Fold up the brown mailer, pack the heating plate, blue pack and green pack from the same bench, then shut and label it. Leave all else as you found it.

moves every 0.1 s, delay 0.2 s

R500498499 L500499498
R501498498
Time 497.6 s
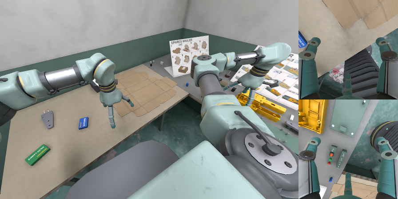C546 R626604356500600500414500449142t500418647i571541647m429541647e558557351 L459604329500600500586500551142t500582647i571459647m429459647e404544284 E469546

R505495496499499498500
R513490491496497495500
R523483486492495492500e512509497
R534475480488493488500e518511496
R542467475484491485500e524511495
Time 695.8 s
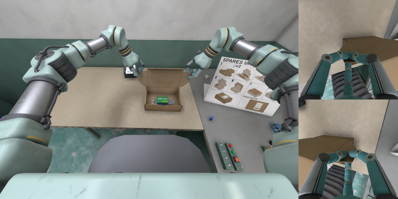C552 R562605378463593502578533446007t500488646i509505645m490506645e607550309 L484605381537593500581468549000t500509643i506499641m492495643e421552323 E500552

Rt500516490i479489484m523487483 Lm521513485
Rt500512493i483493489m520488486 Lt500485491m521513484
Rt500513492i481493487m521487484 Li480508486m522513483
Rt500514491i480492486m523486482 Li479508485
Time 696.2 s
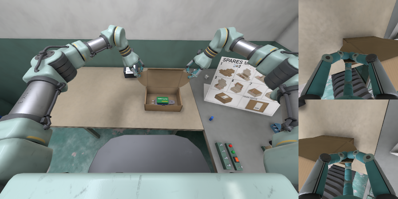C552 R562606378463593502578533446000t500491643i506501643m492504644e607550309 L484605381537593500581468549000t500508643i506499642m492496643e421552323 E500552

Rt500515491i479492485 Lt500484490m523514482
Rt500516490i478492484m524485480 Li478509484m523514481
R499498498500501500500m525485480 L500498497500499500500
R499498495498507500500i477491483m525485479 L500499495498493500500
R499498492496514501500t500516490m526484479 L500499492496486499500
R498498489495519501500 L500499489494482499500
R497498489494520502500i476492483 L500499488493480498500i479510483
R496498489494520502500 L501499488493480498500
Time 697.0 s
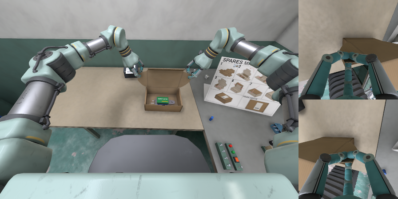C552 R562606376462593504568530433000t500492643i507501643m493505644e609551307 L484605379538593501572470562000t500508643i506499642m493495643e418553322 E500552

R495499489494521503500t500517489i475493482m524483478 L501499489494479498500
R494499489494521503500 L502499489494479498500
R494499489494521504500i474494482 L504499489494480497500
R493499490494520504500 L505500489494480496500m521515482
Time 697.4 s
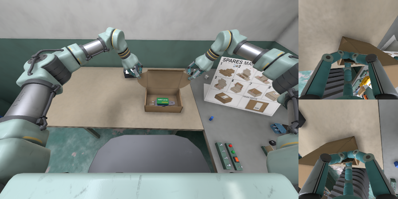C552 R562606373461592507550527418000t500492643i507500643m494505644e613552304 L484605376539592504556473579000t500508643i507500642m494495643e414555320 E500552

R492499490494520505500m523481478 L506500489494480496500
R491499490495520505500 L507500490495480495500t500483489i477509483m521516482
R490499490495521505500i475490481 L508500490495480495500
R489500491495521505500 L508500490495480495500
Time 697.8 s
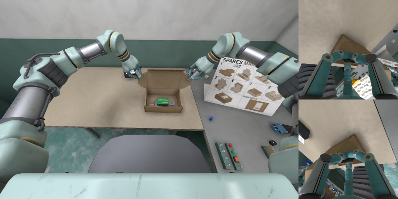C552 R561606370459591511527523407000t500492643i507500643m494506644e617554301 L485605373541591508534477591000t500508643i507501642m494495642e410557319 E500552

R489500492496520506500 L509501490495480494500
R489500492496520507500 L509501491496480494500
R488501493497520507500 L509501492496480494500
R488501493497520507500e505507494 L510502493496480494500
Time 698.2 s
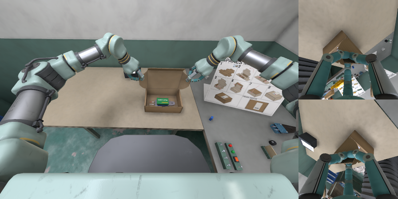C552 R558605368457589517501520402000t500492643i507499643m494505644e620557298 L487605371544589514509481598000t500508643i507501642m494495643e407561318 E500552

R488501494497520507500e505505494 L510502493497480493500m522516481
R488501494497520507500 L510502494497480493500
R488501495498520507500 L510502494498480493500
R487501496499520508500 L510503495498480493500i477508484m523516480
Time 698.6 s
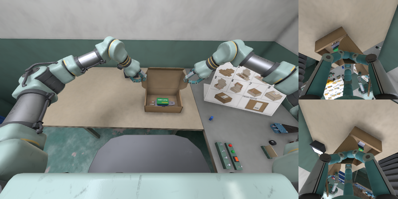C552 R555605367456586526472515405000t500491644i507499642m493505644e623558295 L490605369546586523480485597000t500508643i507501642m493495643e405564317 E500552

R487502496499520508500 L511503496499480493500
R487502497500518507500 L511503496499482493500t500483489i477507484m523517479
R487501498500515506500i476492482 L511503497499485494500
R487501499500509504500m525481476 L511502498500491496500
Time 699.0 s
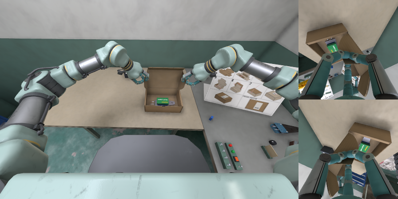C552 R552605366457583535451512413001t500491644i507498642m492505645e624560292 L493605368546583532459489590001t500508643i507501641m492494644e405568316 E500552

R487502499 L511503499i477507485m524518478
R489505494503499504500 L508506494503501496500i477508484
R492509487507497506500m527481475 L504510487506503494500
R494514481510496508500m528484477 L501515481510504491500i478509483m527516478
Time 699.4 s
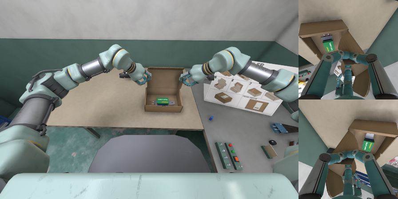C552 R549606365457580541443511418002t500491643i506499642m490505646e624562292 L496605367547580537451489586002t500509643i506500642m490494645e406570316 E500552

R495518478512495509500 L501519478511504490500
R495521478512495509500 L500522479512504489500
R497523480513495509500 L499524481512505490500
R497526482513494509500 L498526483512505490500
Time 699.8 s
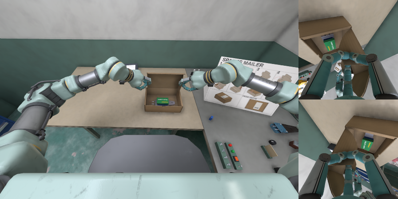C552 R549609360449570549444517419002t500492643i505500642m490507647e630568283 L496609362555570545451483586002t500508642i505500642m490492646e399581310 E500552

R498525483513494509500 L498525484512506490500t500483490i479509484
R498524484512494509500m529481475 L498524485511506490500
R498522486511494508500 L499522487510506491500
R498520489510495506500 L499520490509505493500m527519476
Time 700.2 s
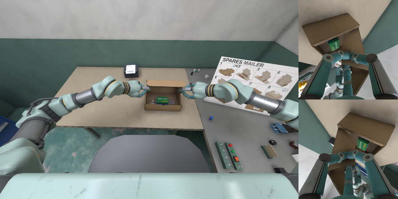C552 R549618354439555557447525419002t500492643i505499641m490509647e634574272 L494618356566555551454476585002t500508642i505501641m490491646e393594298 E500552

R499518492508496505500 L499518492508504495500
R498513494505497503500 L500513495506503497500
Ri478491484
hold
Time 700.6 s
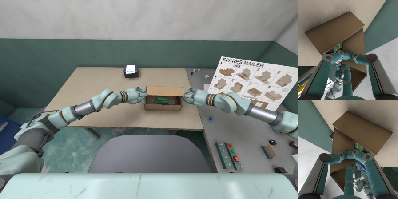C552 R550622352434546560448529420002t500491643i505499641m491509647e635578267 L494622353570547554455471584002t500509643i505501641m490490647e391602289 E500552

hold
Rt500515491i480493486m526481477 Lt500485491i481507487m525518479
Rt500513493i482494489m524482480 Lt500488494i485505491m521516483
Rt500509496i488497494m518486486 Lt500490495i487503493m518515485
Rt500499501i501504502m505494495 Lt500492496i489502495m516513487
R496502497t500492503i509509505m495499499 Lt500493497i491501496m515513489
R497502495t500491503i511510505m494500499 Lm514512489
